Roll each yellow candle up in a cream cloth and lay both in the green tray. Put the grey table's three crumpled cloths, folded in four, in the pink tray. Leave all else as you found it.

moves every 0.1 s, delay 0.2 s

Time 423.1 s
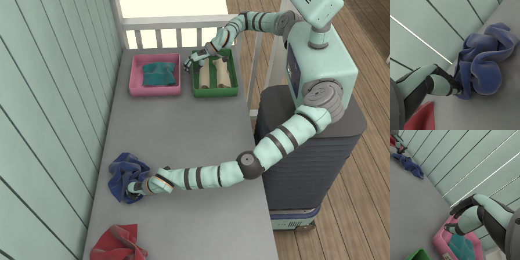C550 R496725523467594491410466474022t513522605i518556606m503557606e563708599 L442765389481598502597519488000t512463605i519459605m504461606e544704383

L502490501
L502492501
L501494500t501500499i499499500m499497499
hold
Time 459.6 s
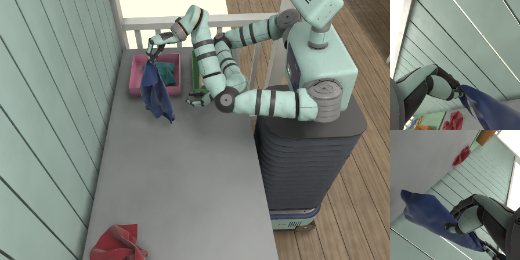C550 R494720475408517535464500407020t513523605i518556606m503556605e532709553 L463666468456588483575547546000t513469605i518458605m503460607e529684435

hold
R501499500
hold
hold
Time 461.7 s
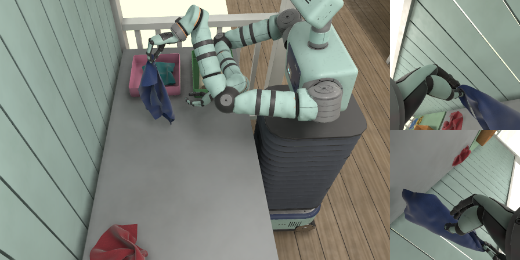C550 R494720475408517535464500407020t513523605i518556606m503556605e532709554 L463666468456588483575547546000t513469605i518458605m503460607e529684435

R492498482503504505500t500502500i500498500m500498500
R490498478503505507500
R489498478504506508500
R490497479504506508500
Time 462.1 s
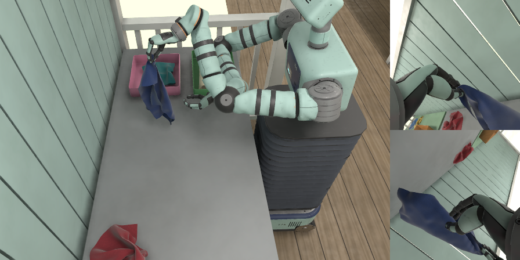C550 R491719469409510540460501408015t513526604i518553605m504554605e532710543 L463666468456588483575547546000t513469605i518458605m503460607e529684435

R490497482504506508500
R490497485504505507500e500494475
R490496487503505506500e500493478
R490496489503505506500
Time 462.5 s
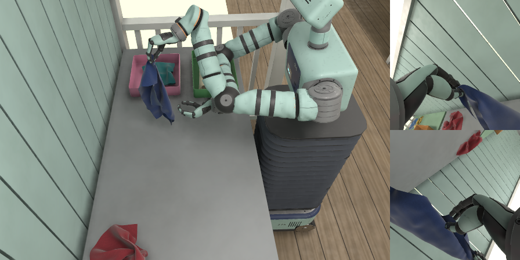C550 R487719462413498549451501413016t513525605i518554606m504554605e532711533 L463666468456588483575547546000t513469605i518458605m503460607e529684435

R490496491503504505500
R490495493502503503500
R489494494502503503500
R488494495502503503500
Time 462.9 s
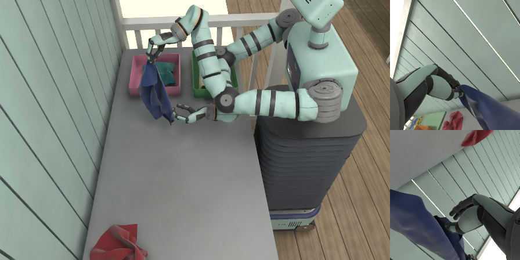C550 R482717457417488555445500417016t513525605i518554606m504554605e533709524 L463666468456588483575547546000t513469605i518458605m503460607e529684435

R489494496502503503500
R489494498502504503500
R491495500502503502500
R494495501502502502500
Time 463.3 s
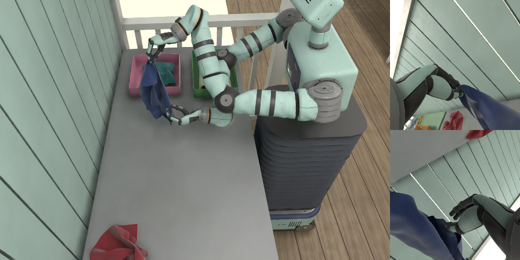C550 R475715454422482560439500420016t513525605i518554606m504554605e534706517 L463666468456588483575547546000t513469605i518458605m503460607e529684435

R497496501
hold
hold
hold
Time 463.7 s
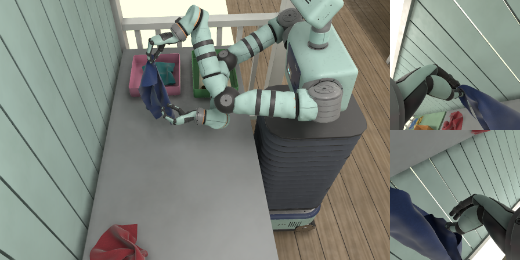C550 R473714455424479561437500422016t513525605i518554606m504554605e534705516 L463666468456588483575547546000t513469605i518458605m503460607e529684435

R500499501
R498498502
R497498504
R495498505
R494498505
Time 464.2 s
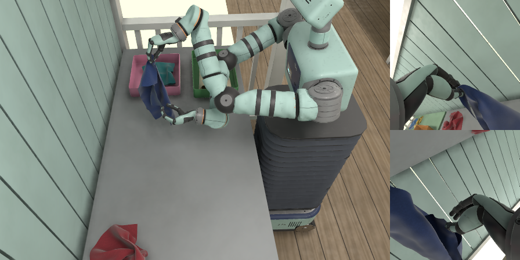C550 R472714455424479561437500422016t513525605i518554606m504554605e533705516 L463666468456588483575547546000t513469605i518458605m503460607e529684435

R494497506
R495497506
R495498505e497494502
R494498505
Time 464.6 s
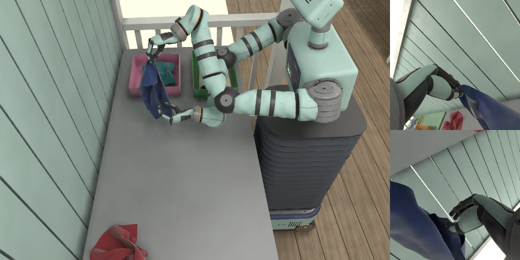C550 R469713457424479561437500422016t513525605i518554606m504554605e533704518 L463666468456588483575547546000t513469605i518458605m503460607e529684435

R494497505
R496498504
R498498502
R500498501
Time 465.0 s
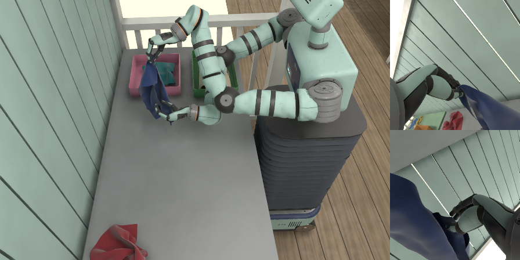C550 R466713459424479561437500422016t513525605i518554606m504554605e531702519 L463666468456588483575547546000t513469605i518458605m503460607e529684435

hold
hold
Rt500506500i500493500m500495500
hold
Rt500506500i500492500m500494500
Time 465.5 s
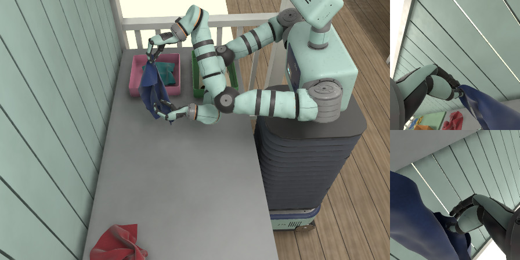C550 R465713460424479561437500422013t513526605i518552606m504553606e531702519 L463666468456588483575547546000t513469605i518458605m503460607e529684435

Rt500506500i500492499m500494500
Rt500506500i500494499m500494500
Rt500506500i500495499m500494500
Rt500508499i500494498m500494499
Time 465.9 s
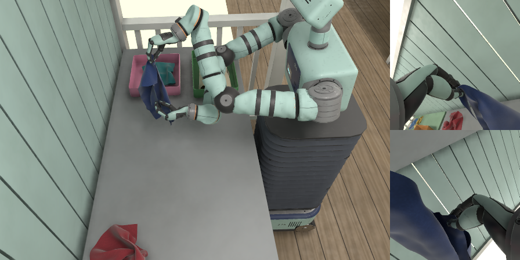C550 R465713460424479561437500422000t513533605i518544606m504545606e531702519 L463666468456588483575547546000t513469605i518458605m503460607e529684435

Ri500496499m500497499
Rt501510497i499493498m500497498
Rt502515495i498489496m500494497
Rt502517494i498488495
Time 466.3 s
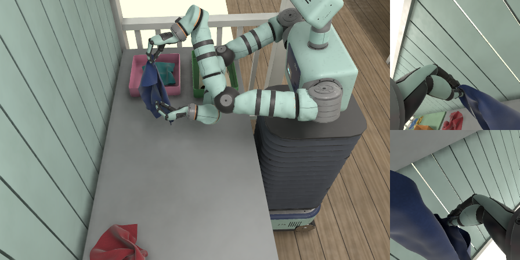C550 R465713460424479561437500422000t512534606i518544606m503543606e531702519 L463666468456588483575547546000t513469605i518458605m503460607e529684435

hold
hold
hold
hold
hold
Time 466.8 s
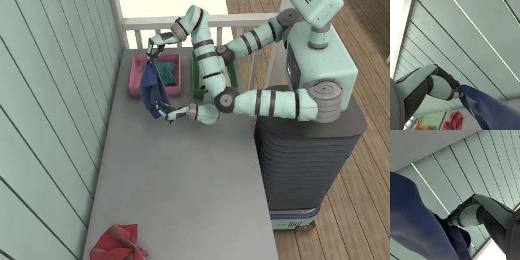C550 R465713460424479561437500422000t512534606i517543606m502542606e531702519 L463666468456588483575547546000t513469605i518458605m503460607e529684435

hold
hold
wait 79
R504498501500499499500 L501499499501501500500
R508498501499499498500 L501499496503503499500
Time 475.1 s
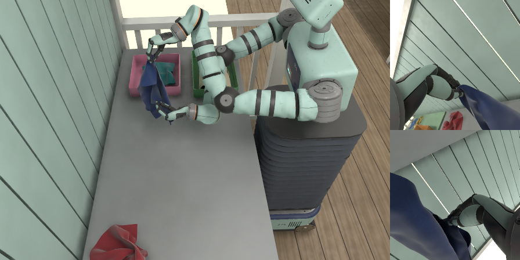C550 R465713460424479561437500422000t512534606i517543606m502542606e531702519 L463666468456588483575547546000t513469605i518458605m503460607e529684435

R511498501499500498500 L502500494504505498500
R513497502499499498500 L503501493504506498500
R513497504499499498500 L502501492504506498500
R513498505499499497500 L502501492505506498500
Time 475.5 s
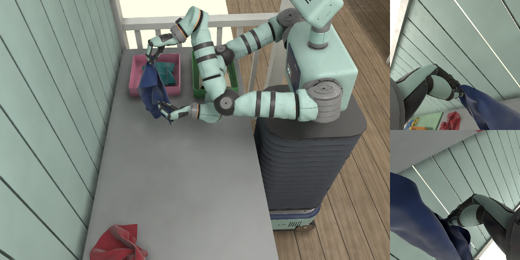C550 R468713460423482561438501421000t512534606i517543606m502542606e531703522 L463667467457589489579544544000t513469605i518458605m503460607e528686431

R512497507499499496500 L503502493505506498500
R511496509498498494500 L503502493504506498500
R511494512497496491500e495495519 L504502493504506498500
R511492514497495488500e495494523 L504503494505506498500
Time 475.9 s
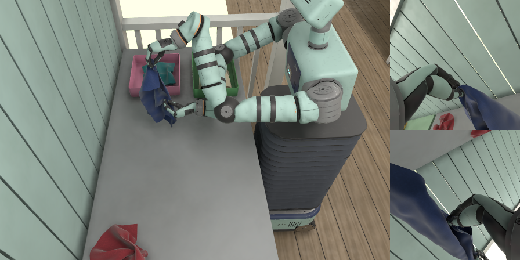C550 R473712462420486559440503420000t512534606i517543606m502542606e531704526 L463668464458591499583539540000t513469605i518458605m503460607e528689427

R511490516496495486500e496496526 L504503494504505498500
R511489518496495486500e497495527 L505503494503504498500e501505488
R511487519496495486500 L505503495502504499500
R511486520496495486500 L505504494502503499500
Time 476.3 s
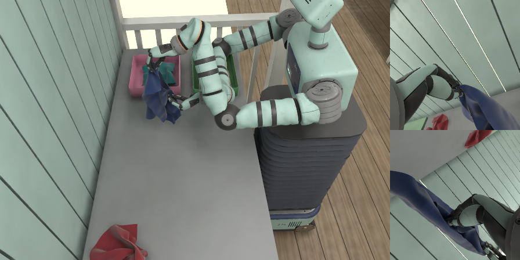C550 R478710469415507552449510415000t512534606i517543606m502542606e528702540 L464671461462592509588533534000t512469605i518458605m503460607e529693421

R510486520496495486500 L506505494503503498500
R509486519496495486500 L506505494503504498500
R507486517496495485500 L506505494502504499500
R506486515496495485500 L506505494502503499500
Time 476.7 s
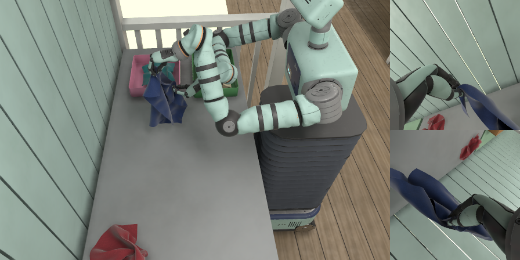C550 R482706476414525545458514411000t512534606i517543606m502542606e528700549 L466673458464592514590531531000t512469605i518458605m503460607e529695418

R505485514496495486500 L506504494503503499500
R504485514495494486500e502483521 L506505495503504498500
R504484514495494485500e502482520 L507505496503504498500
R504483514496495485500 L508504496502503499500
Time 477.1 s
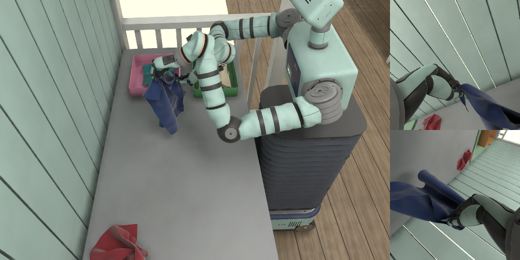C550 R485700483420549534471517406000t512534606i517543606m502542606e529693561 L468676456467592520592528526000t512469605i518458605m503460607e531700414

R503483513496495486500 L507504496502503499500
R502483512496494486500 L507504496502503499500
R502483512496494485500 L508504496502502499500
R501482511496495485500 L508503497502502499500
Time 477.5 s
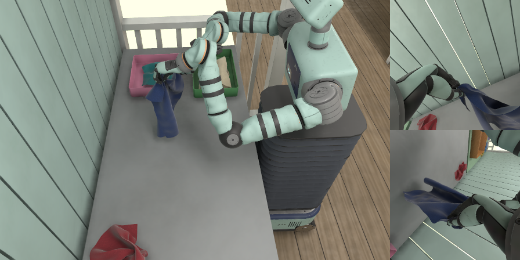C550 R486694489430568523483516403000t512534606i517543606m502542606e530686568 L471679454470592525594525522000t512469605i518458605m503460607e533704412

R500482510496495486500 L508504497501502499500
R500482509496494486500 L508503497501502499500
R500482508496494486500 L508503496502502499500
R499482507496495486500 L509503496502502499500
